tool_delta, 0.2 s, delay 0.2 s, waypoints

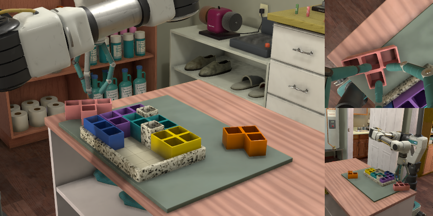R -196 511 1341, 0 100 0, 81 0 -58, 33, tips 0 -23 199, 20 12 199, -20 12 199. Camera 605, 0 39 92, 100 0 0

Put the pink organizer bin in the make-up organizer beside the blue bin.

R500500514500499500501t500499500i500500500m500500500
